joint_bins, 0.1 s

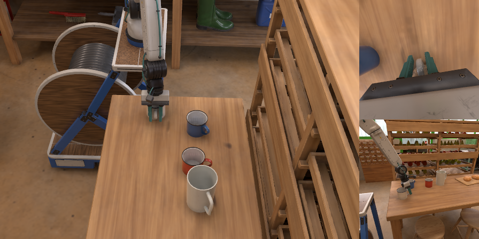R joints 80 28 124 -11 11 19, 320 -564 806, 1 -29 -96, -100 -3 0, 30. Camera 394 -1707 2012, 2 69 -73, 100 1 3

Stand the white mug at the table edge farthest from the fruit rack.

128 128 128 127 128 129 0
